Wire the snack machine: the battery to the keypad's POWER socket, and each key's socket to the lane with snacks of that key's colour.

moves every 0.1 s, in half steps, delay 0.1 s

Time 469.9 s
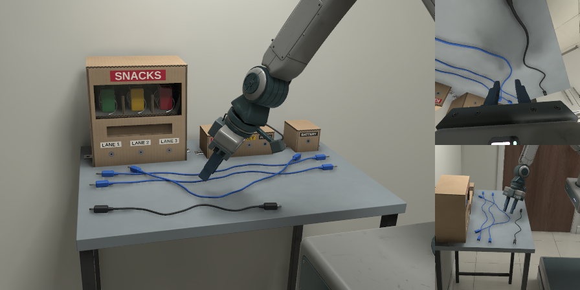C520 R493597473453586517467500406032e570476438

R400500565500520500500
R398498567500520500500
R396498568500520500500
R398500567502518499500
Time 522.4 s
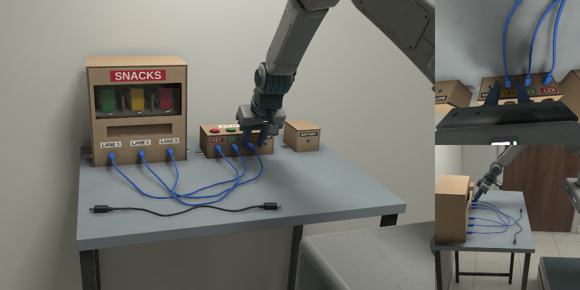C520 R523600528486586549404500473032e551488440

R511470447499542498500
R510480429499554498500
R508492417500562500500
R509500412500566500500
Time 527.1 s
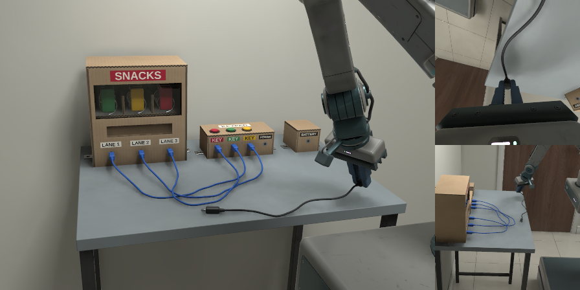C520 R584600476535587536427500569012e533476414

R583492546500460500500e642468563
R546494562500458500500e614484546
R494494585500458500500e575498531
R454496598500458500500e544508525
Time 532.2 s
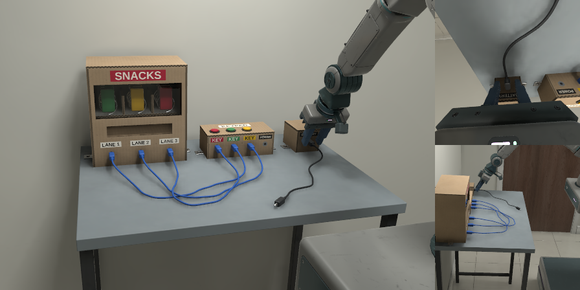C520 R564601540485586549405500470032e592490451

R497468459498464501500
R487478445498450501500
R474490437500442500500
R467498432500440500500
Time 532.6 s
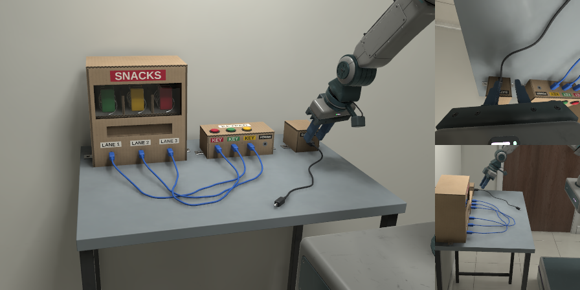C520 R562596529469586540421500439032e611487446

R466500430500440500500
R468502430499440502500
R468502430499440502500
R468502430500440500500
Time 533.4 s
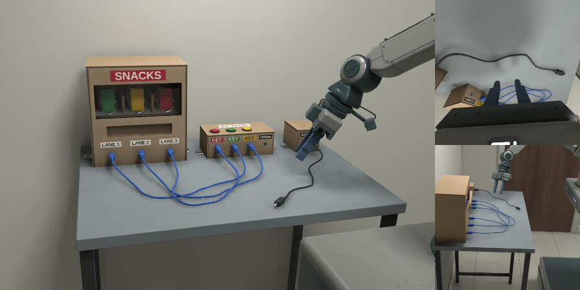C520 R549596500450587504492500400032e633499444

R470502427498440501500
R472502429500440500500
R472502429500440500500
R472502429498442501500
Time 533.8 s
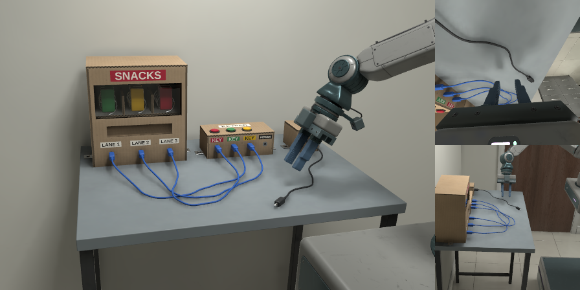C520 R543596484454587482537500407032e634506447

R472502429498442501500e480524518
R475500430500442500500e474522519
R476500436500446500500
R481500451500460500500
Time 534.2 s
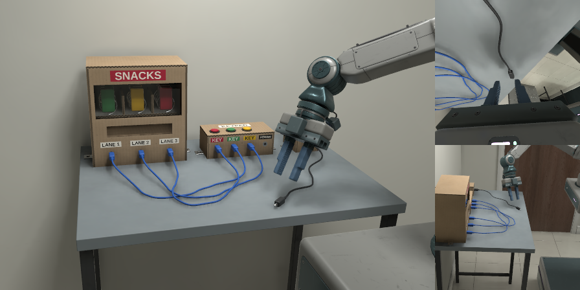C520 R537597469466587464573500431032e629510450

R487500468500474500500
R496500485500486500500
hold
hold
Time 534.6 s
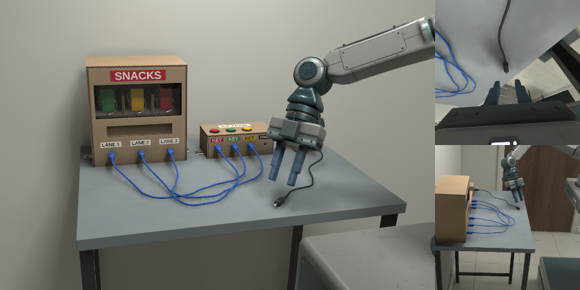C520 R535597463473587458584500445032e625511453

R501520502
R501540504500502500500
R499550504
R501548504500502500500
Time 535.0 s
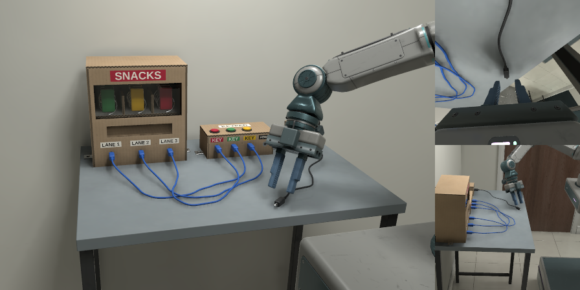C520 R535604464472587458583500445032e624515454

R501536502
R500520500
hold
R500504500502500499468
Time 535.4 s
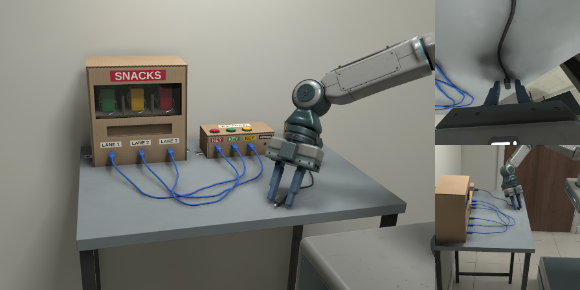C520 R535609464472587459583500444032e623518455

hold
hold
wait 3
R499490498500504500500
R498474501500510500500
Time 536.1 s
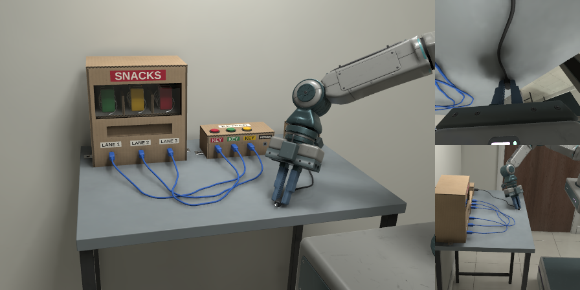C520 R535609464472587459583500444012e623518455

R498458507500524500500
R499452519500540500500e526466481
R499464535498552501500e526470481
R498482552501558502500e518470483
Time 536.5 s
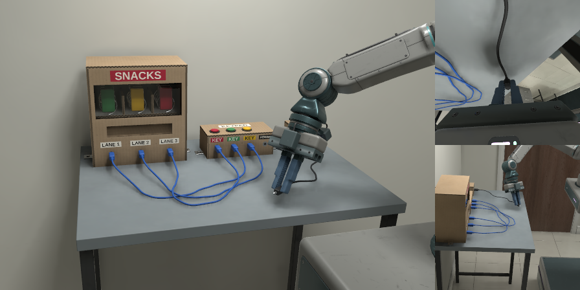C520 R535600467464587466568500427012e628510451

R498494563500562500500e508468485
R499496565500562500500e497470490
R499496566502562499500e491464490
R501498566502562499500e481456491
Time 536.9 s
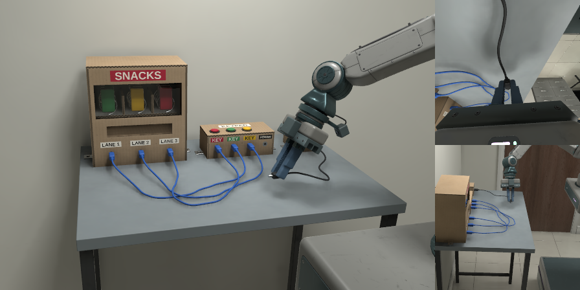C520 R534598478453587483534500406012e629505449

R501498566500562500500
R501496566500562500500
R501498566502562499500
R503498563502562499500
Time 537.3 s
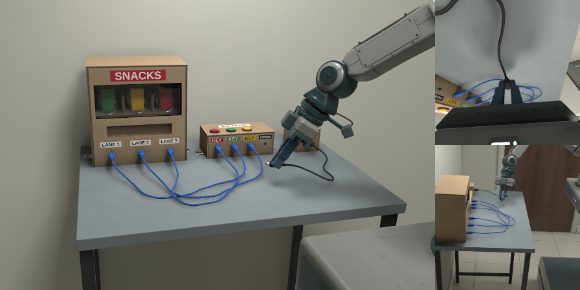C520 R535598494451587509482500402012e618492447

R503498565499562498500
R503496565499562498500
R503496565500562500500
R505496565502562499500
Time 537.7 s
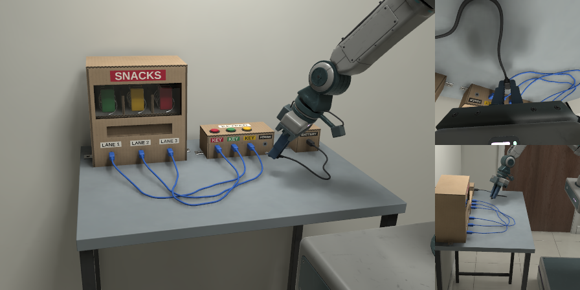C520 R535597509460587530440500420012e598483446

R507500562501562498500
R504502559499562498500
R501514548499556498500
R499524535501544498500
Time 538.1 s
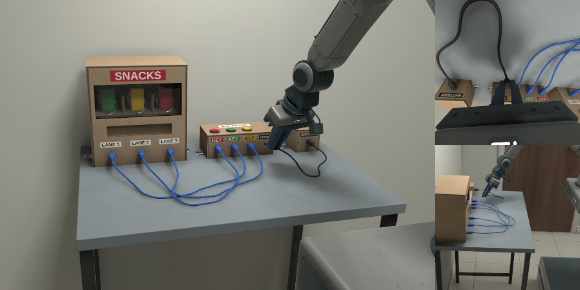C520 R536597520475587543413500451012e579480444

R499524521502528499500
R498518509500512500500
R502512501
hold
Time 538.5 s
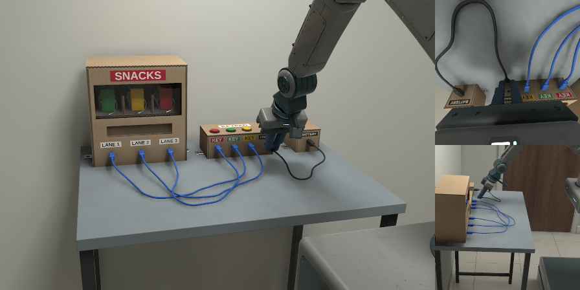C520 R536601526486587548404500471012e564485443

hold
hold
R496500509500502500500
R492500517
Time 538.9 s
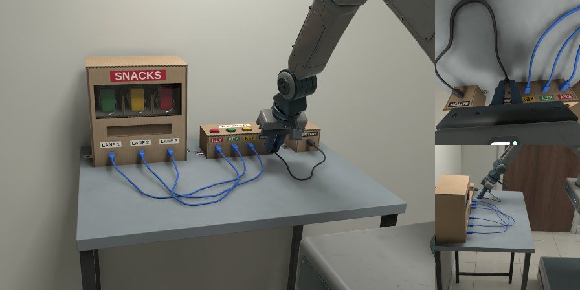C520 R536602527486587548404500472012e564485444

R493500519
R496500516
R497500513
R495500514
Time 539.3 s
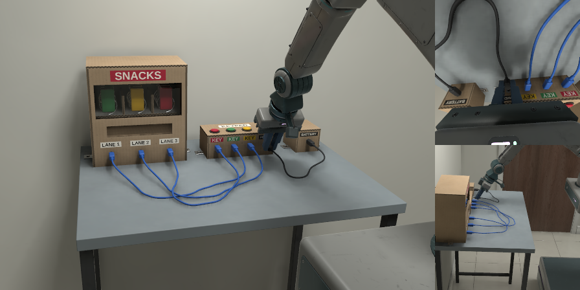C520 R534602530486587548404500472012e564488445

R495500512
R497500511
hold
R498500509502498501500
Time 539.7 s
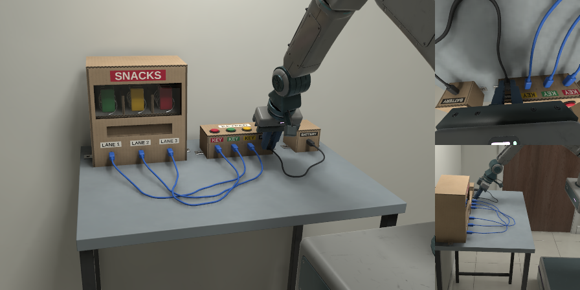C520 R534602532487587547404500472012e564489446

hold
hold
R497500511
R496500516
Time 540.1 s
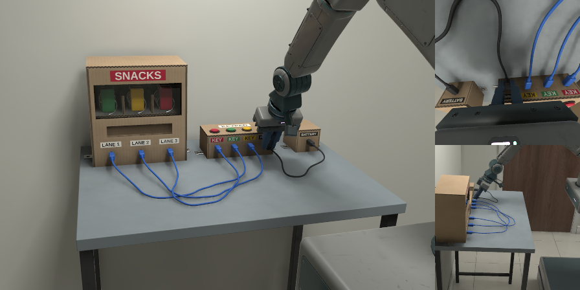C520 R534602532486587547404500472012e564489446

R493500521
R492500525
hold
R495500518
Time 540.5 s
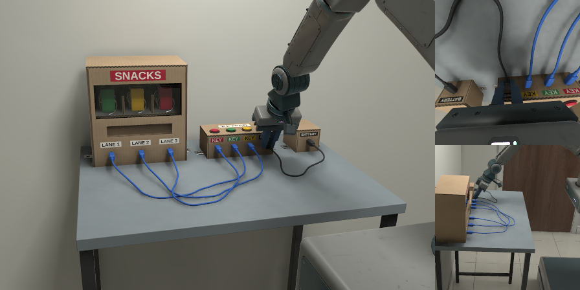C520 R534602533486587547404500472012e565490447

hold
hold
R498500507
R501500496
R502500493
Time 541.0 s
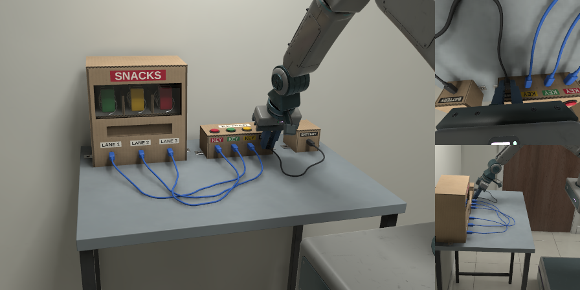C520 R534602533486587547404500472012e564490447

hold
hold
R503500495500500500520
hold
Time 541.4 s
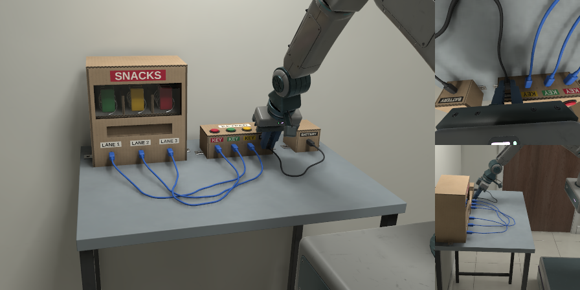C520 R534602533485586548404500472012e564489446

hold
hold
hold
hold
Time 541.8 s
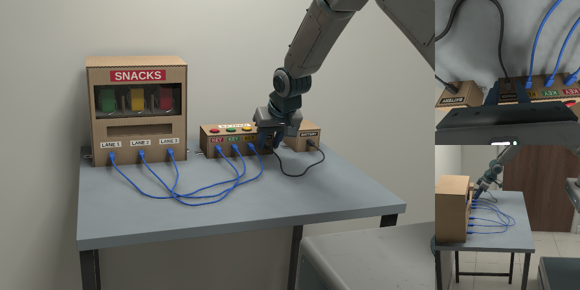C520 R534602532485586548404500472032e564489446

R500490494
R502476485
R501458466
R496444449
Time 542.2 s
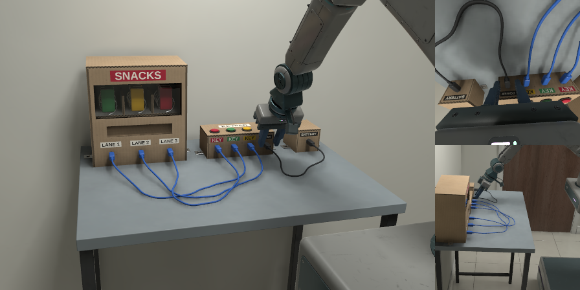C520 R534597528485586548404500472032e564484443

R487432431
R477428417
R473426410
R473426408
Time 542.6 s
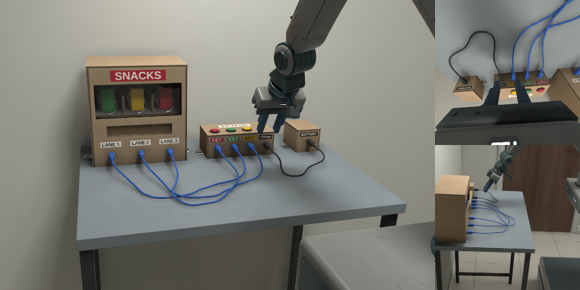C520 R530582512485586549404500471032e561467427

R473428408
R474432412
R480448433
R488466458
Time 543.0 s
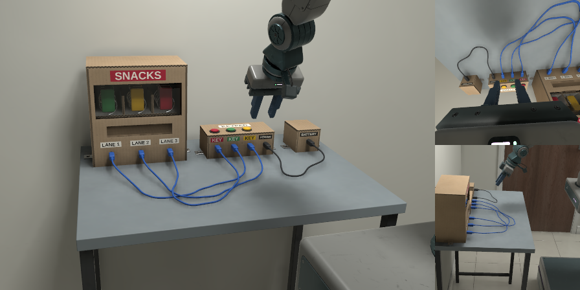C520 R525569495485586549404500471032e559457412

R495484481
hold
hold
hold
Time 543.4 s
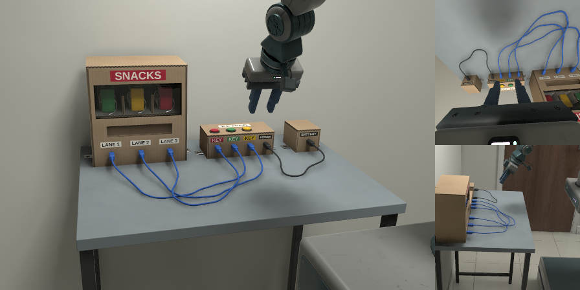C520 R524566491485586548404500472032e560454405

hold
hold
hold
hold
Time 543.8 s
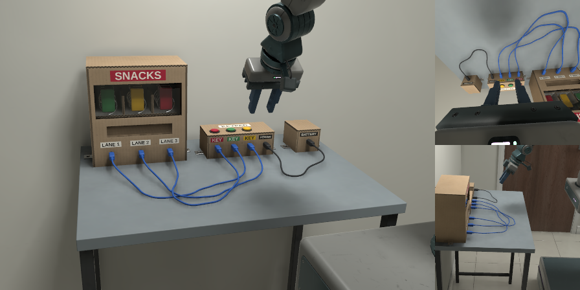C520 R524566491485586548404500472032e560454406

hold
hold
hold
hold
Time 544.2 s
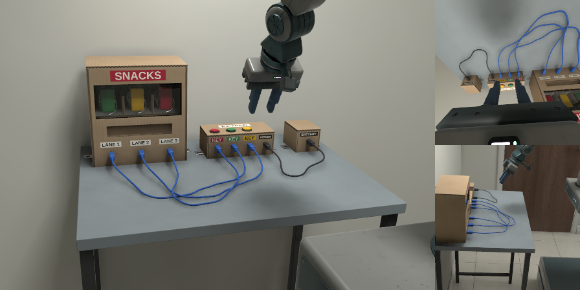C520 R524566491485586548404500472032e560454406

done
